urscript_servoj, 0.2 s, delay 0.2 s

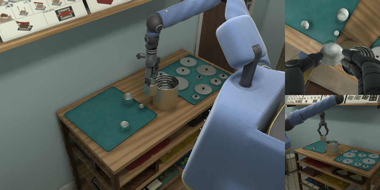R joints 123 47 -122 121 -73 15 -130, 655 -275 1110, 0 1 -100, 34 -94 -1, 50, tips 0 -37 176, 15 36 178, -15 36 178. Torso joints 765. Base. Camera -160 812 2081, 49 -61 -63, -78 -62 -1
servoj([2.1465, 0.8242, -2.1210, 2.1118, -1.2705, 0.2669, -2.2678])
rq_move(170)
set_thumb([0.000, -0.037, 0.176])
set_index([0.015, 0.036, 0.178])
set_middle([-0.015, 0.036, 0.178])
set_torso([0.765])
set_base([0.000, 0.000, 0.0000])

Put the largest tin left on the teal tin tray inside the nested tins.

servoj([2.2474, 0.9499, -2.1595, 2.0891, -1.3705, 0.3127, -2.4337])
rq_move(196)
set_thumb([0.000, -0.014, 0.169])
set_index([0.015, 0.019, 0.174])
set_middle([-0.015, 0.018, 0.173])
set_base([0.000, 0.000, 0.0002])
